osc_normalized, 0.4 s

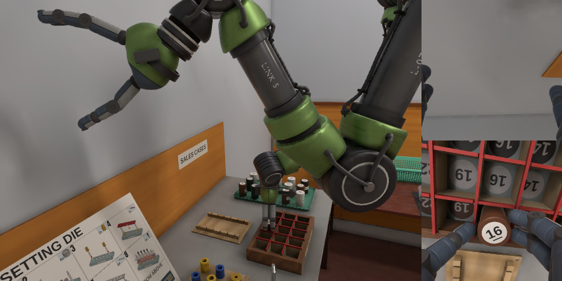R 416 -73 65, -1 2 -100, -23 97 2, 37, tips 0 -27 145, 12 27 147, -12 27 146. L 559 469 600, 88 46 -13, -11 -6 -99, 126, tips 0 75 145, 12 -74 147, -12 -74 147. Base. Camera 201 748 604, 44 -86 -28, -90 -44 -6

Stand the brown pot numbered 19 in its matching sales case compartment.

[-0.017, -0.113, 0.240, -0.001, 0.002, 0.049, 0.37, 0.000, -0.008, 0.000, 0.000, 0.000, 0.000, 0.000, 0.007, 0.001, 0.000, 0.000, 0.000, 0.000, 0.000, 0.000, -1.00, 0.000, 0.000, 0.000, 0.000, 0.000, 0.000, 0.000, 0.000, 0.000, 0.000, 0.000, 0.000]
